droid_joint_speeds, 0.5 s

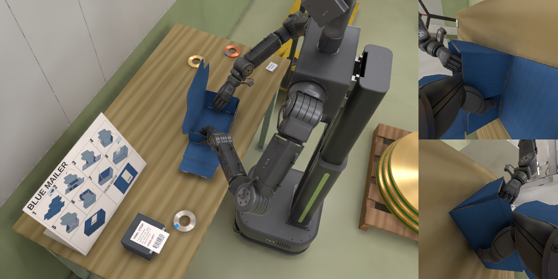R joints 26 48 -69 106 55 -24 -53, 410 -80 24, 47 13 -87, -5 99 12, 36, tips 12 16 104, 17 67 105, 3 63 105, -10 64 103, -23 65 92. L joints 13 50 -57 114 27 -31 -50, 412 129 28, 68 7 -73, 7 99 16, 0, tips 14 -34 104, 18 -45 106, 4 -42 105, -10 -40 102, -24 -40 91. Torso joints 810. Base. Camera 113 932 1328, 18 -52 -83, -94 -33 1

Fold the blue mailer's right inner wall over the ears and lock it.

[0.00, 0.00, 0.00, 0.00, 0.00, 0.00, 0.00, 0.71, -0.001, -0.016, 0.003, 0.000, 0.005, 0.000, 0.000, 0.002, 0.001, 0.000, -0.002, 0.000, 0.000, -0.004, 0.000, 0.00, 0.00, 0.00, 0.00, 0.00, 0.00, 0.00, 1.00, 0.000, 0.000, 0.000, 0.000, 0.002, -0.001, 0.000, 0.000, 0.000, -0.001, -0.003, 0.002, 0.000, 0.000, 0.000, -0.001, 0.000, 0.000, 0.000]
